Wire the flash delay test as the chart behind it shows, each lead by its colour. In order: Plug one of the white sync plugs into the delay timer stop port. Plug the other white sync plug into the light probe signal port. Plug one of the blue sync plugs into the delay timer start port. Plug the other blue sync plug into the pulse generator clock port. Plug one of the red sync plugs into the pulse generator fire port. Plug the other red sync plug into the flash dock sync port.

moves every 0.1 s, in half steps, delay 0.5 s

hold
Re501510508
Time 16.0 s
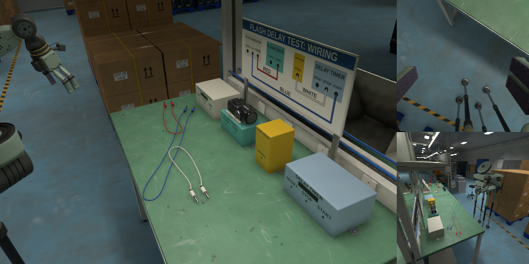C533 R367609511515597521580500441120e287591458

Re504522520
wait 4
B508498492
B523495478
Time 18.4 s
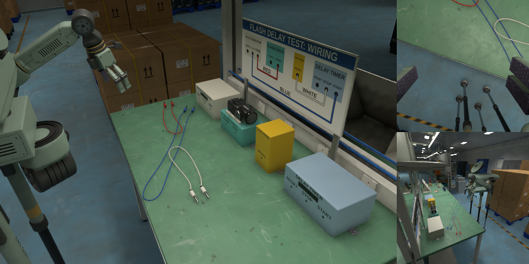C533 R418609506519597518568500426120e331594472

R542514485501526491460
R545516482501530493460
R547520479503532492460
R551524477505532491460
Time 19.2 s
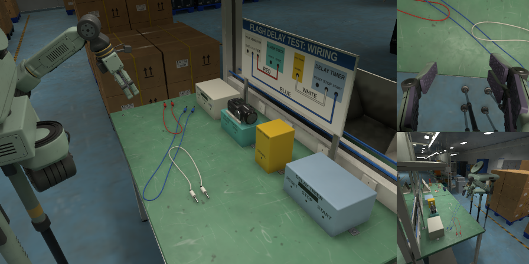C533 R431613501532594509543494410070e335602479

R562536460510534498500
R561536458511534500500
R563540453512534502500
R560540450510532503500
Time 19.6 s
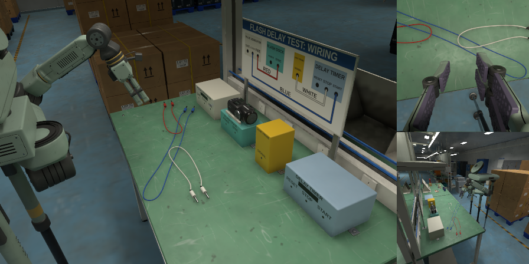C533 R442618496539592505519498402034e341608485

R558542446510534503500
R554544446509534505500
R548546444509532507500
R545544445510532509500
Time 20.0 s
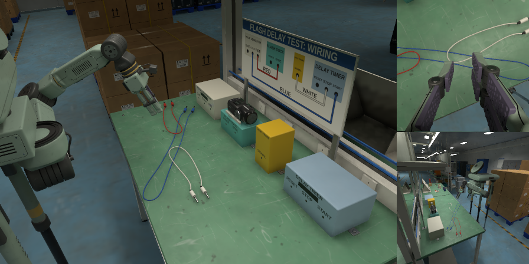C533 R456626487541591502492506400027e351611491

R540540445509534511500
R537538446507534512500
R532536450506532510500
R531534453507532512500
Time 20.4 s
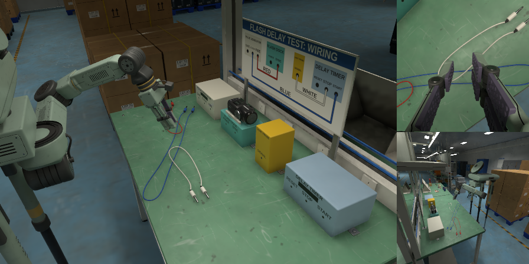C533 R470637474537593499464513407027e368612497

R530532456507530512500
R527530455507530512500
R523528456505528513500
R521526461503526514500
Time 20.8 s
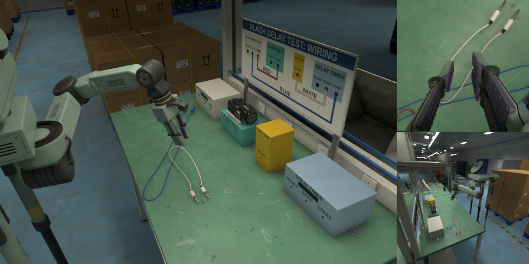C533 R478645463529596497444515419027e380611499

R522526463503526514500
R520524464503522512500
R518522465503522512500
R515518472502518510500
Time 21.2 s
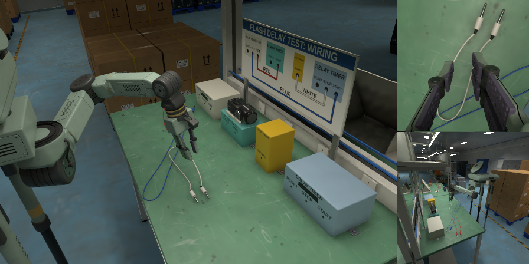C533 R484652453519598497425512435027e395609499

R510514481501512508500
R504506490500508504500
R501502497
hold
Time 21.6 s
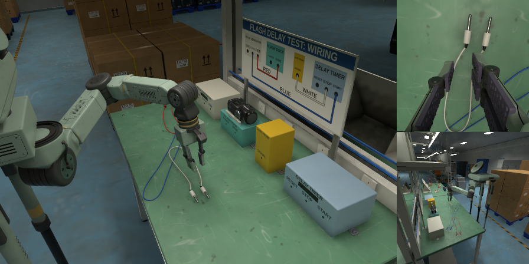C533 R489659444507600497412504453027e413609496

R500500500
hold
R500502500
R500506500
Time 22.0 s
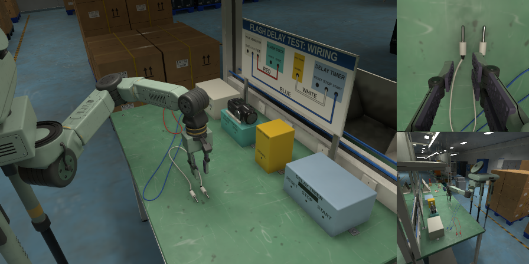C533 R491661440501600497408500461027e418609495

R501516502500498500500
R501526502
R500534500
R498540501
R499542503
R501540502
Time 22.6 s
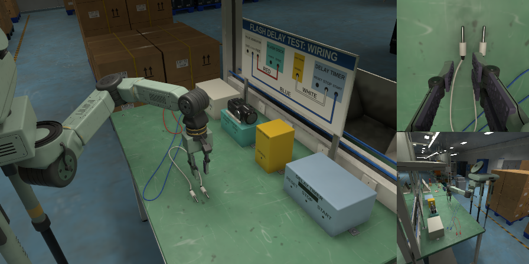C533 R491662440501600497408500461027e417610495

R500534500
R500528500
R500518500
R500508500
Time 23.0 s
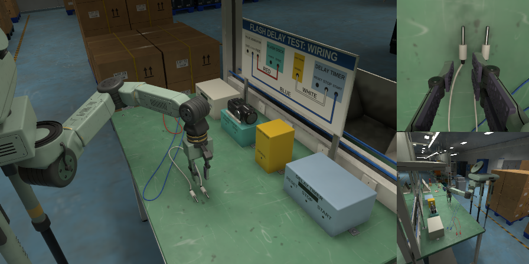C533 R491670441501600497408500460027e417614496

hold
R500500500500500500473
hold
hold
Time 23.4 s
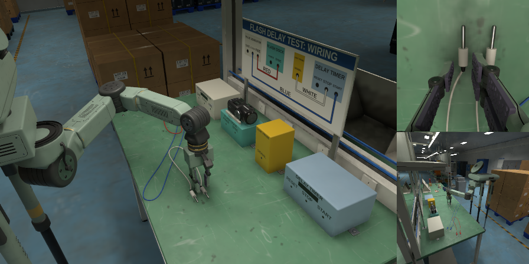C533 R491677441501600497408500460027e417617496

hold
hold
hold
hold
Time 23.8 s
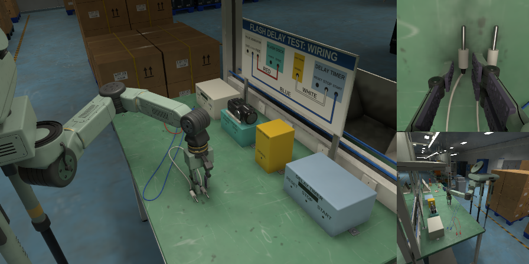C533 R491678441501600497408500460026e417617496

hold
R500492500
R500482500500498500500
R501466497499496496500
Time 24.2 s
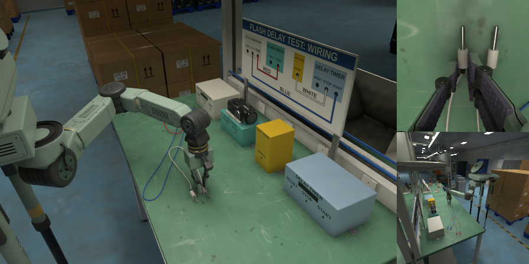C533 R491678441501600497408500460013e417617496

R505456496496494491500
R510450492491488484500
R513450488487480477500
R516450487485478474500
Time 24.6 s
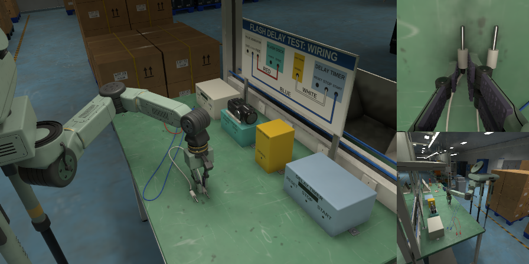C533 R491677441501600497408500460013e417617496

R519450484484478472500
R521454483483478474500e471520509
R521456483483478474500
R521466483481478473500
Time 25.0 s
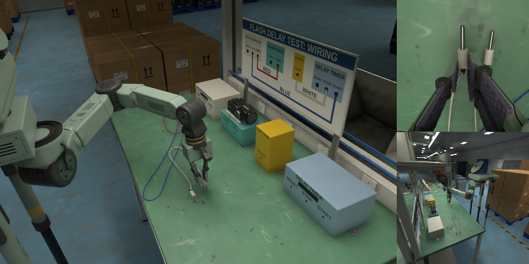C533 R492668440509599494411505455013e414614497

R520476481481480473500
R521488483481482473500
R520496481479480474500
R520502481477480475500
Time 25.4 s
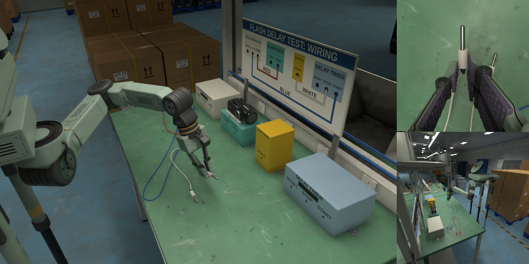C533 R496657436530594486422516439013e407616499

R522504480477482475500
R523504482477484475500
R521504483478484477500
R521502483481482486500
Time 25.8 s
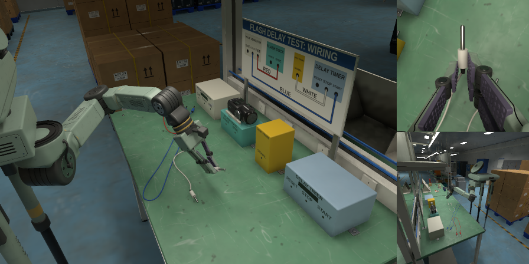C533 R501651432551584479436520425013e402622500

R519502484483482494500
R514500488487486499500
R508500493492490501500
hold
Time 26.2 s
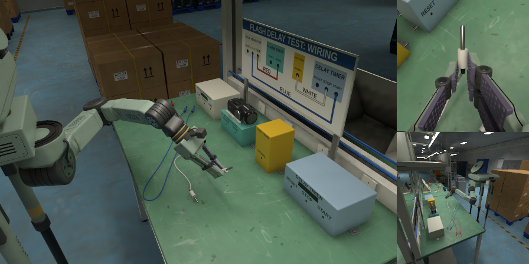C533 R506652428568568474451516414013e397635500

hold
hold
B503498500
B512493500
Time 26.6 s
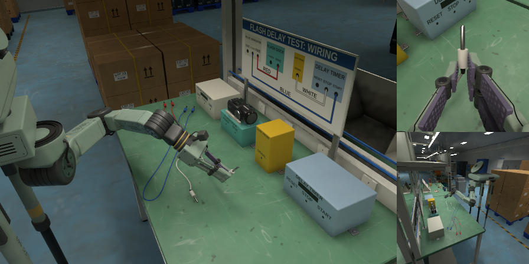C533 R510652425576560475463507407013e400642499

B522488500
B523488500
B514492500
hold
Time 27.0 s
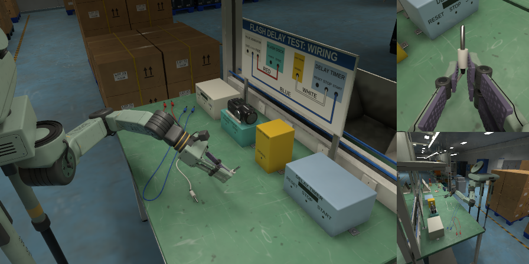C533 R510652424576560476465506406013e401643498

R496494500499500498500
hold
hold
hold
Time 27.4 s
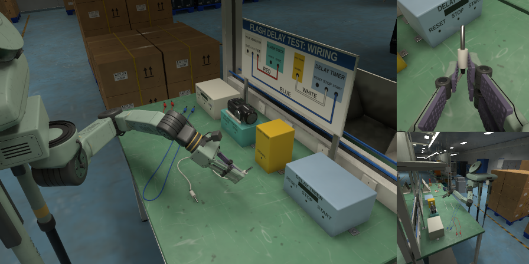C533 R520653423576561476465506406013e409643497

hold
R505500496496494501500
R511500491490488502500
R521500483486482503500
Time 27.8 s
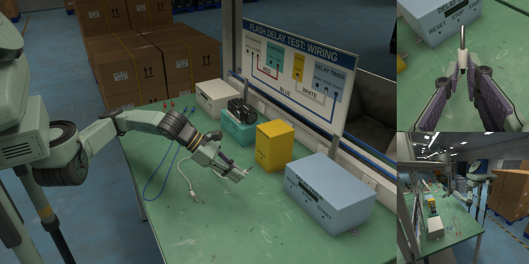C533 R520652423576560475465506406013e410643497

R530500477484476502500
R537500470484472502500
R542502466487470501500
R543502463494468502500
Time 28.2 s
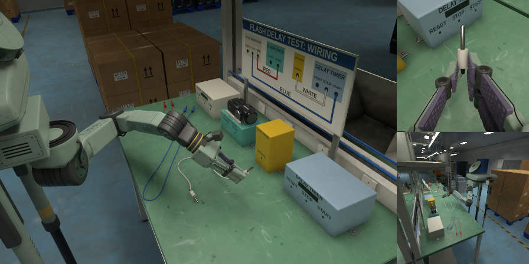C533 R520652422576560476468503405013e411643497

R541504464501466504500
R538510465510464503500
R537518468513464501500
R533524469513464499500
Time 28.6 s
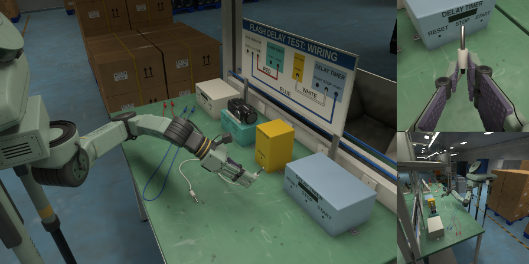C533 R528652417579559483486491401013e423646494

R527528472511464500500e586466435
R520522479508470499500e565452448
R513514488506478498500e543450463
R507506495e521472478
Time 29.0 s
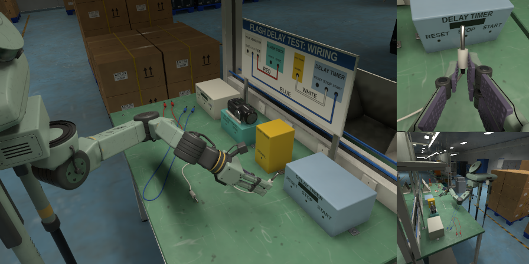C533 R537654409579561505512493401013e445642485

R501502497500498500500e505492496
R500500500
hold
hold
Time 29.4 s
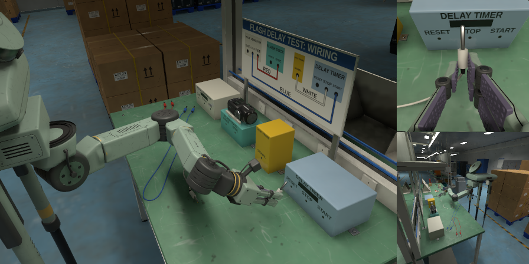C533 R542659404576559529536500407013e464635471

R502502499498500505500e500494500
R506504500494500513500e503482497
R509508501492500523500e505470496
R511510500488500529500e505482496
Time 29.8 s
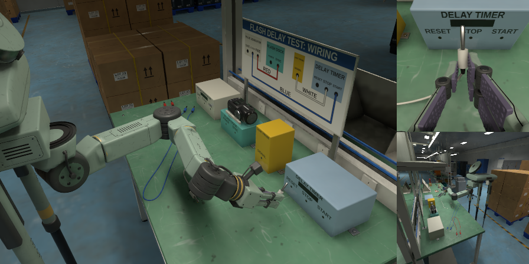C533 R543660403575559531538500408013e466631469

R512506497487500531500
R510508498487502531500
R510510498487502531500
R513510499485500532500
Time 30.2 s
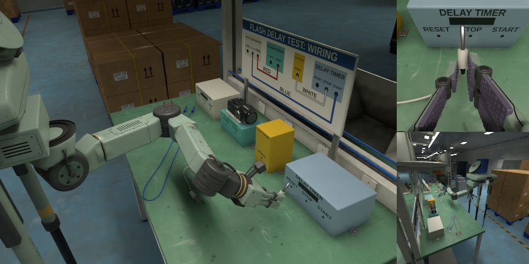C533 R544661403569567529539501408013e467627469

R512512497487500531500
R510512498487500533500
R512510497487500531500
R513510499487500531500
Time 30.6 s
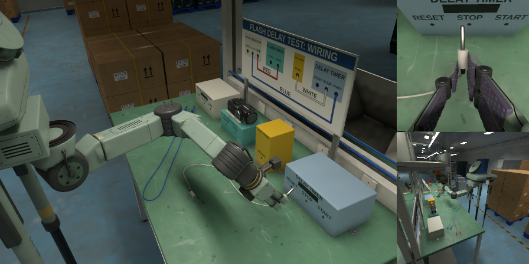C533 R546662403553582522538501407013e468626467

R513512499487500531500
R513512499488502529500e521492468
R511510500490502523500e518482475
R509504501493500514500
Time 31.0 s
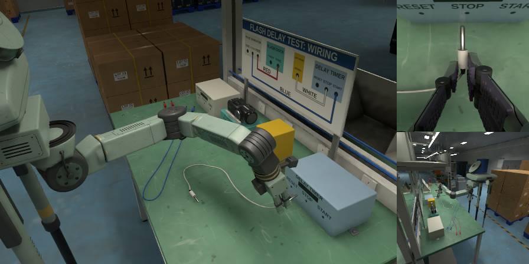C533 R548665403531594513538501407013e472627462

R510502504
R516500508
R518500508501500502500
R518500508
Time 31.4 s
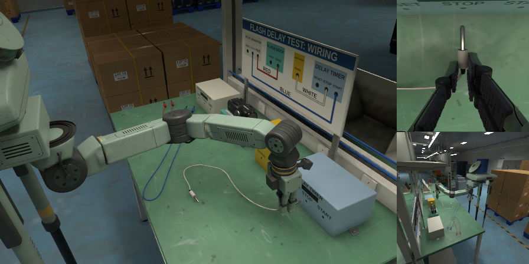C533 R551668402508600504537500407013e476627455

R515500505
R512500504
R513500506
R516500507
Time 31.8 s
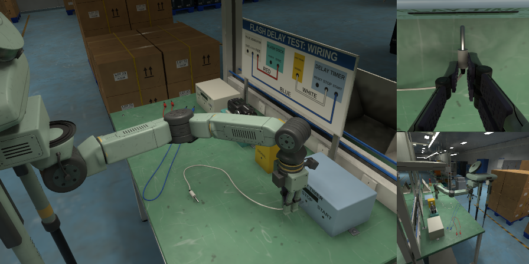C533 R554668404504600501537500407013e478625453

R518500508
R521500509
R522500511
R521500509
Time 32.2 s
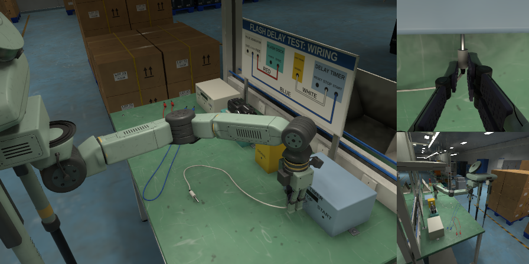C533 R557668405503600501537500407013e479624450

R522502511
R519500510
R514500507
R508500503
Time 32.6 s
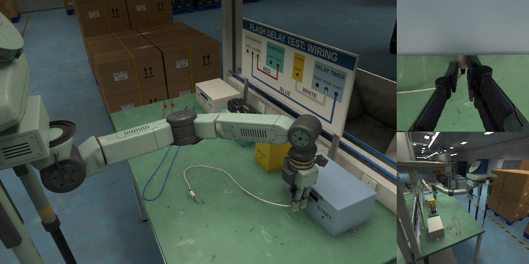C533 R560668406502600501537500407013e481623447

R503500501
R496500500
R496500500
hold
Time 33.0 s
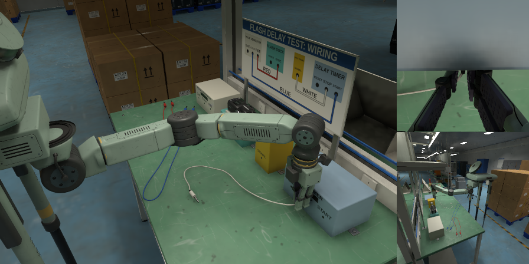C533 R563668407502600501537500407013e482623445

hold
R496500500500500500514
hold
hold
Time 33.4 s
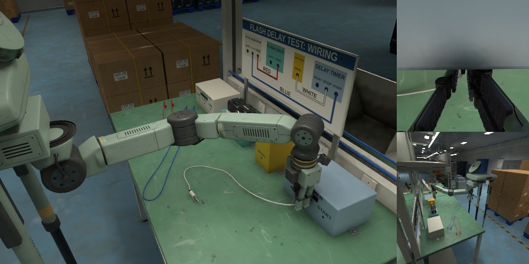C533 R563668407503600501537500407013e481623446

R500500500
hold
hold
R497496499
R495490498
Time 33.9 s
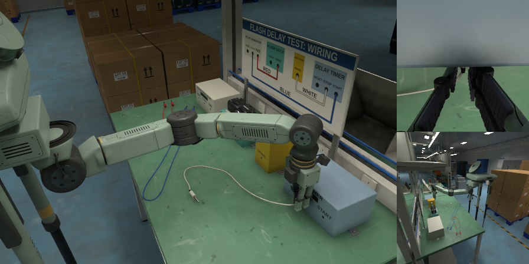C533 R562668407504600502537500407019e481623447

R486484497
R472482500499500503500
R462484507499504498500
R457492515499512492500
